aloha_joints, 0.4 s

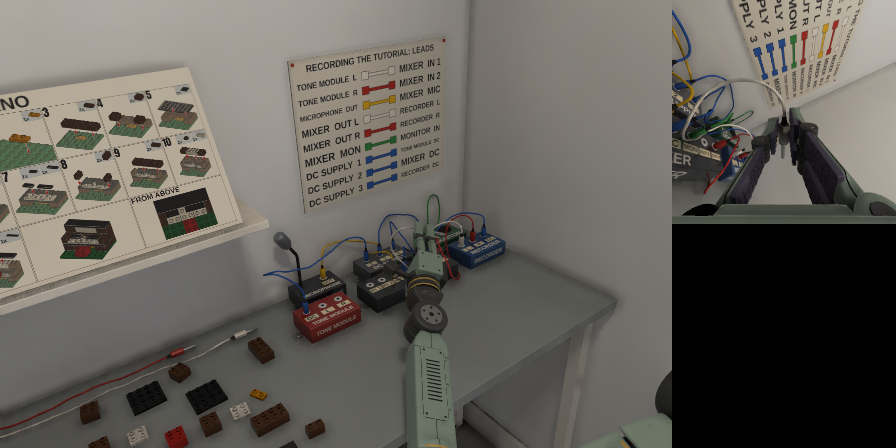R joints -55 58 83 113 47 1 2, 817 -206 193, 59 -76 29, -45 0 89, 13. Torso joints 581. Base. Camera 226 595 706, 66 -61 -43, -70 -71 -8
[-0.962, 1.009, 1.453, 1.966, 0.814, 0.017, 0.039, 0.11, 0.581, 0.000, 0.000, 0.000]

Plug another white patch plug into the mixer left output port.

[-0.769, 1.485, 1.682, 2.020, 0.463, -0.637, 0.158, 0.06, 0.581, 0.000, 0.000, 0.000]
